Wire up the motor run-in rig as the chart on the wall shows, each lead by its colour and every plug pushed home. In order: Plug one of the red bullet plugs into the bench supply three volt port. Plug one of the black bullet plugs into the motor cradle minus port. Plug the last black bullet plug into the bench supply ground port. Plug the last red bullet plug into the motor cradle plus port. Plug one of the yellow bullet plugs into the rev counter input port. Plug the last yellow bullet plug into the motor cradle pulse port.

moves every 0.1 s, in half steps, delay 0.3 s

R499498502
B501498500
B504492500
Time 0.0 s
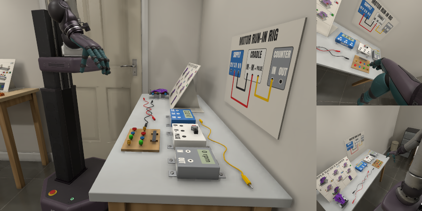C516 R439518421500600500595500470096t515488623i521606624m504606625r487607622l472604602e388400479

R498500499 B509483500
B514474500
B518467500
B522460500
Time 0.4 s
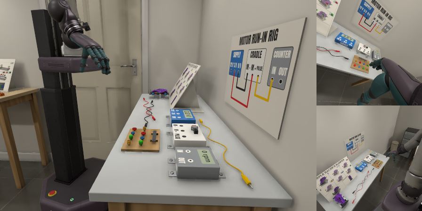C516 R439518418500600500595500470096t515488623i521606624m504606625r487607622l472604602e389400475

B525454500
B527449500
B529445500
B531442500
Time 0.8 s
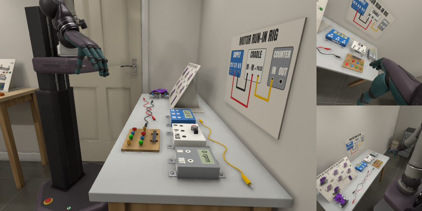C516 R443518399500600500595500470096t515488623i521606624m504606625r487607622l472604602e392400457

B533440500
B533439501
B532439501
B531441500
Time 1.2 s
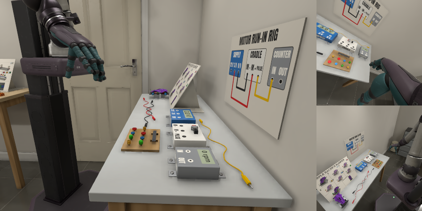C516 R448518371500600500595500470096t515488623i521606624m504606625r487607622l472604602e398400429

B530444500
B528448500
B525454500
B522460500
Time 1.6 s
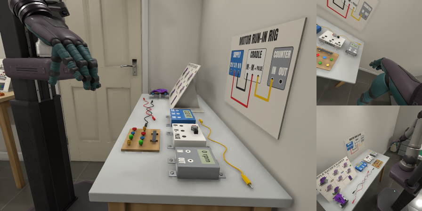C516 R454518342500600500595500470096t515488623i521606624m504606625r487607622l472604602e403400400

B519466500
B515473500
B510481500
B505490500
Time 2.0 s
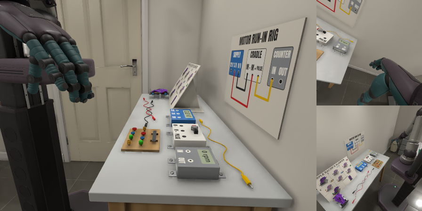C516 R458518322500600500595500470096t515488623i521606624m504606625r487607622l472604602e407400380

hold
hold
hold
hold
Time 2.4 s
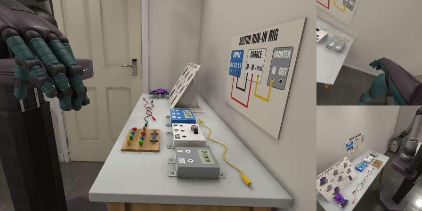C516 R459518316500600500595500470096t515488623i521606624m504606625r487607622l472604602e408400374

hold
hold
hold
hold
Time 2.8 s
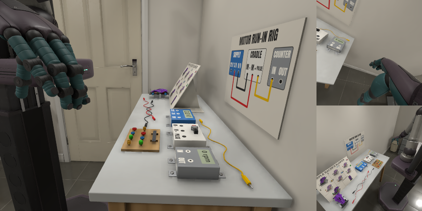C516 R459518316500600500595500470096t515488623i521606624m504606625r487607622l472604602e408400374

Ri499500500m500495500r500499500
Ri497500500m500471496r500482501l500495503
Ri495500500m501447477r501452490l503467506
Rm502448460r502438461l507440489
Ri497500500m502470456r502458450l507444460
Rr501484463l502472455
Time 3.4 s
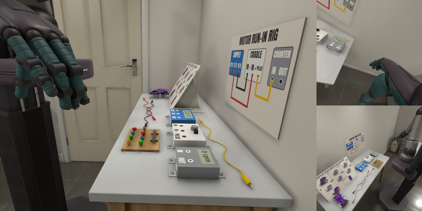C516 R459518316500600500595500470093t515488623i519606624m504586623r488594623l472600604e408400374

Rm500499489r501498481l501495473
Rm500500497l501500492
R499500504500498500500t500504501i500493501r500500495l501500495
R502506520499486502500t500512501i500484500l500501496
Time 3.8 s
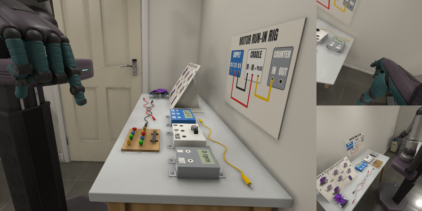C516 R459518316500600500595500470072t515488623i515605624m506544576r490540573l478538566e408400374

R507512542497470501500t500514501i500485497
R516524573496448505500t500512498i500487489
R522532600494430504500t500510493i501488484
R526538618494416506500t500512484i501489487
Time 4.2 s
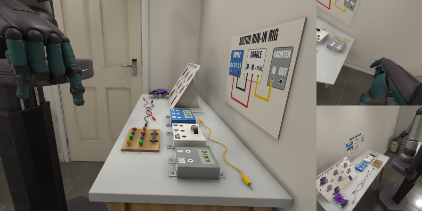C516 R459518318499600500597501474057t515496624i515592625m506544575r490540566l479539560e408400374

R527540627494408506500t500510485i501490494
R526540631494406506500t501511490i501490499
R527542633494406506500t501511496i500495500
R526542633494406504500t502510499i501495500
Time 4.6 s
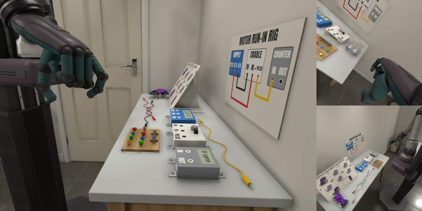C516 R463524334497600496599504514032t516513613i516576608m506544575r490540566l478539559e409401373

R526542631494406504500t500501499i500498499
R526542631496406505500t500503498i501492497m500500498r500500498l501500498
R526542631496406505500t500500499i500498500m500499500r501500500l501500500
R526542631496406505500t500503500i500500501r500500501
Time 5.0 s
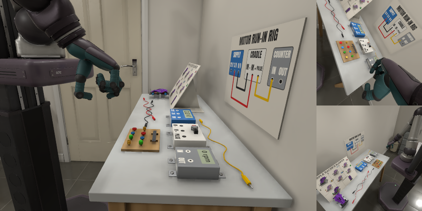C516 R468531356498599490576509564016t517525607i517568608m506544575r490540566l478539559e415403370

R526542631496406505500t500502500i500499500m500500501r500500501l500500501
R526542631496406505500t501508498i502492497m500500497r500501498l500500498e600532516
R526542631498406506500t501501500i500501500m500501500r500501500l500500501e608536530
R524542630498406506500t500499501m500500501r500500501l500500501
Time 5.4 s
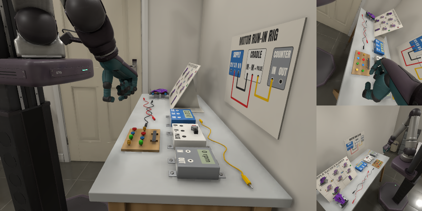C516 R473539378501599486531513594013t517526606i518565608m506543574r490540566l479539559e428408368

R524542630498406506500
R524542632498408506500
R526542633497408508500
R527542633497406508500
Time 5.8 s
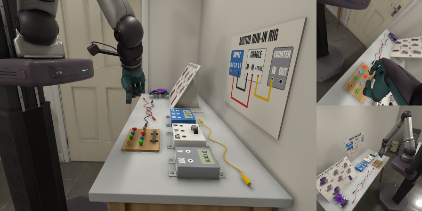C516 R477546400505599487476514596011t517528606i518565607m506543574r490540566l479539560e446414374

R527542633497406509500e600570611
R527542633497406509500e591576625
R527542633496408511500
R527544633494408513500
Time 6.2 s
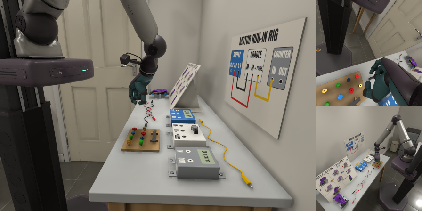C516 R482553422508599489429513569012t517528606i518566607m506543574r490540566l479539560e465425389

R527544633494408513500
R526548631494410513500
R524550624494416513500
R517554594493436508500
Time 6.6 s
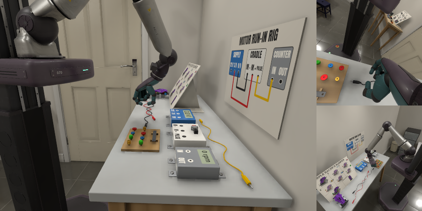C516 R487561445506599490403508521012t517528606i518566607m506543574r490540566l479539560e477440412

R510552560494458504500
R503538528497480501500
R501520511
R499508502500496500500
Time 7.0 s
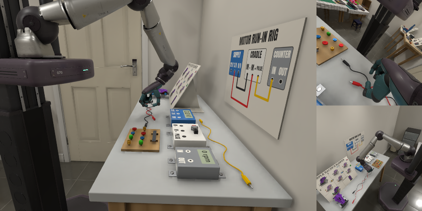C516 R491570465503599489403501476012t517528606i518566607m506543574r490540566l479539560e480457432

hold
hold
hold
hold
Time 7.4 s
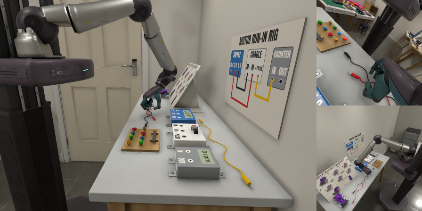C516 R492574467503599488405500470012t517528606i518566607m506543574r490540566l479539560e480460434

hold
R496496499
R494496498
hold
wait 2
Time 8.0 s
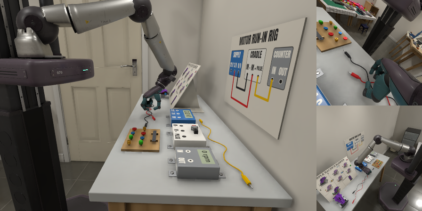C516 R492573467504599488405500469012t517528606i518566607m506543574r490540566l479539560e480460434

R501502492
R504508482
R509516472
R512522464
R512528464
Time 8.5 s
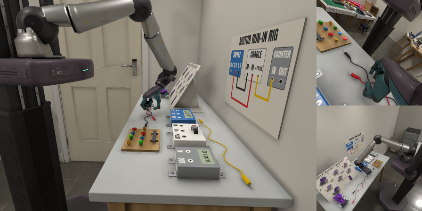C516 R492574466504599488405500469012t517528606i518566607m506543574r490540566l479539560e481460434

R511532466
R508532475
R503528484
hold
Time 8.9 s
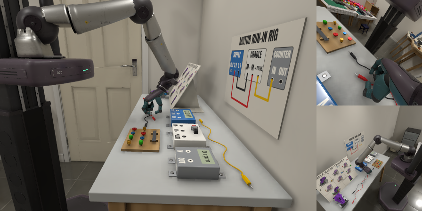C516 R494579460503599488405500469012t517528606i518566607m506543574r490540566l479539560e482463431

hold
hold
R498500499
hold
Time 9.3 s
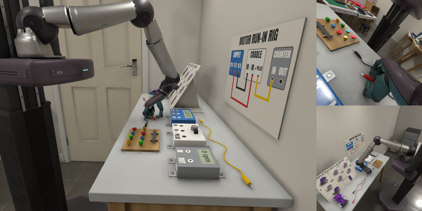C516 R495582458504599488405500469012t517528606i518566607m506543574r490540566l479539560e483465431

hold
R498502499
R496504499
hold
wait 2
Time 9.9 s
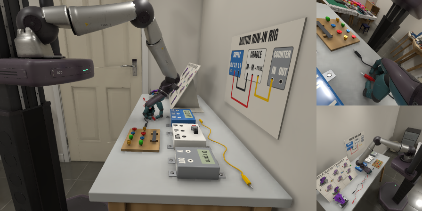C516 R495583458504599488405500469012t517528606i518566607m506543574r490540566l479539560e483466431

R498498499t500505500i500495500
R498496499
hold
Ri500495500
Rt500501500
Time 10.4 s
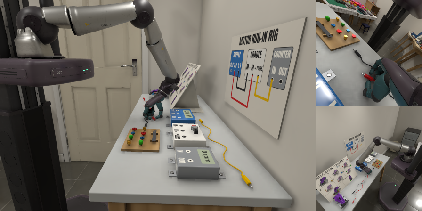C516 R495583458504599488405500469007t517531606i518563608m506543574r490540566l479539560e483466431

Rt500502500i500495500
Rt500503500i500495500
Rt500504500i500495500
Rt501503498i501496497r500500499l500500499
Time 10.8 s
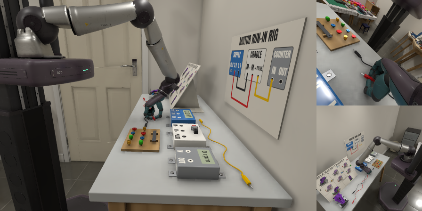C516 R495583458504599488405500469002t517533606i518558608m506543574r490540566l479539560e483466431

Rt501510494i502490493m500500497r500500497l500500497
Rt502512493i503489492l501500497
Rt501510495i502490494m500500497r500500497
Rt501512494i502488493m500500497r500500497l501501498
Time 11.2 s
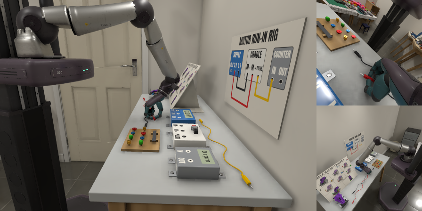C516 R495582458504599488405500469000t518535606i519556607m506543574r490540565l478539559e483466431

Rm500500497r500500497l500500498
R499496497t501513493i502487492m500500497r500500497l500500498
R497492497t502514492i500487492m500500497r500501498l500501498
R497480497
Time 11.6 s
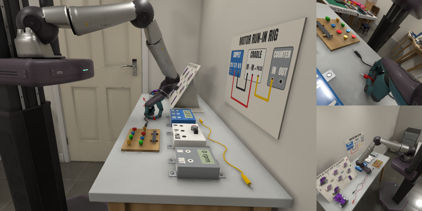C516 R495582458504599488405500469000t518535606i522555607m506543569r490540561l479540556e483466431

R498466499t502515491i502485491m500501498r500501498l500501498
R498450499e492462499
R498442499t502516490i503484490m500501498r499501498
R498440499
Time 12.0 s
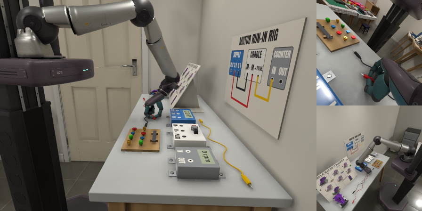C516 R495580458504599488405500469000t518536606i519555608m506544566r490541559l479541553e483464430

R498446499t502518489i503484488l500501499
R498462499
R498476499t502519488i503483487m500500499r500501499
hold
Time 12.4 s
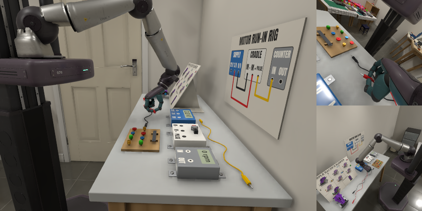C516 R495571458504599488405500469000t518536606i519555608m506545564r490542557l478541552e481456429

R498494499
hold
hold
R503488497507510492500
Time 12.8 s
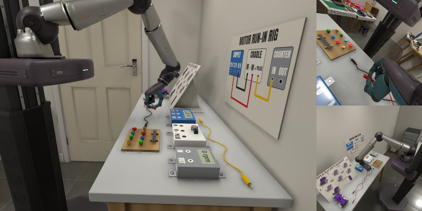C516 R495568458504599488405500469000t518536606i519555608m506545563r490543556l478542551e480454429

R508476494513522481500
R516458490523540468500
R520448490531552458500
R523446489535562451500
R525448489536566449500
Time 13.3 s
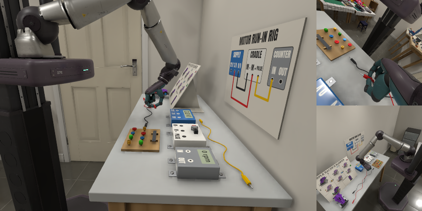C516 R497565458511599493403510480000t518536606i519555608m506545563r490543556l478542551e479447424

R526452492538568447500
R528456492538568447500
R528460492539568446500
R528466492539570446500
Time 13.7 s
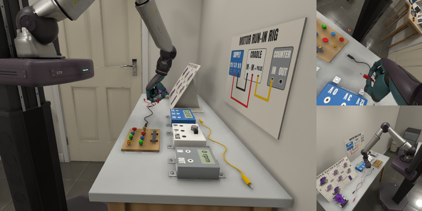C516 R502556457540592504410538521000t518536606i519555608m506545563r490543556l478542551e471430410

R529470495539570446500
R528472497539568446500
R530476497539568446500e496496526
R530480497537568445500e514516534
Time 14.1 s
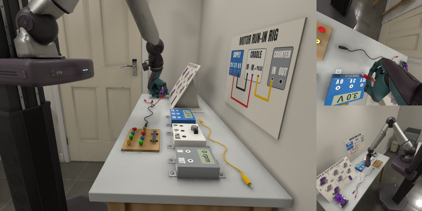C516 R509550456567574500442552562000t518536606i519555608m506545563r490543556l478542551e463421404

R533484496537568445500
R533486496535568444500
R535490497535570444500
R534496499535570444500
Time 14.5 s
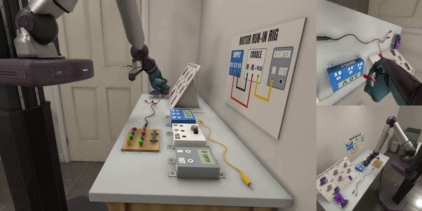C516 R515545456584552484488546588000t518536606i519555608m506545563r490543556l478542551e464422409

R536506499535568444500e567616566
R535516497534562448500e562626561
R532530494526548460500e550616546
R527540490515532473500
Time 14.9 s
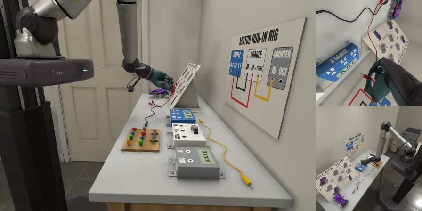C516 R522543454585532458536523590000t518536606i519555608m506545563r490543556l478542551e474435418

R516534490
R508520494
Rt503519488i504482486m500500499r500501499l500500499
R500502500501500498500
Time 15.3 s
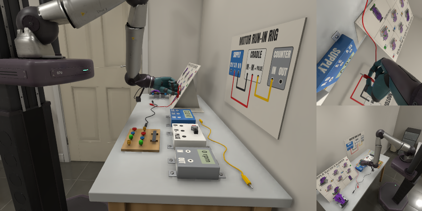C516 R527548452579523442558504581000t518536606i519555608m506545563r490543556l478542551e481452424

R498500499
hold
hold
hold
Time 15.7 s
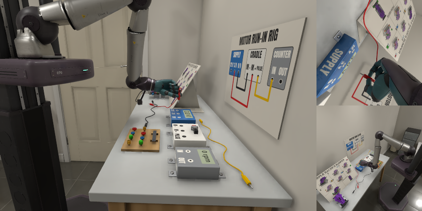C516 R527550452578522442559503581000t518536606i519555608m506545563r490543556l478542551e481453425

Rt502520487i504481486
hold
hold
R499510497
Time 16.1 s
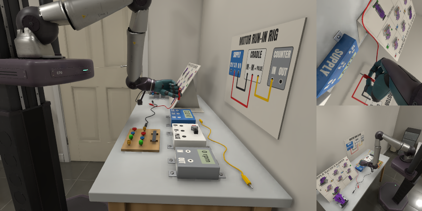C516 R527550452579522442559503581000t518536606i519555608m506545562r490543556l478542551e481453425

R499524497
R499538497
R497546497
R497548495
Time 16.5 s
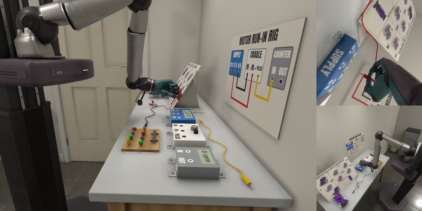C516 R527551452578522442559503581000t518536606i519555608m506545562r490543556l478542551e481455425

R497544495
R499534496
R499526497
R498520499
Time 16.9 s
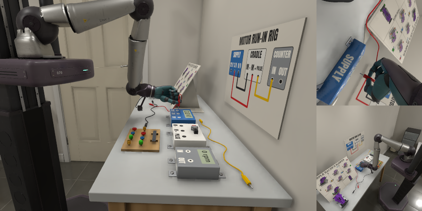C516 R528559452578522442559503581000t518536606i519555609m506545562r490543556l478542551e483462427

R496516499
R494514498e504518499
R494510498e503516497
R495508496
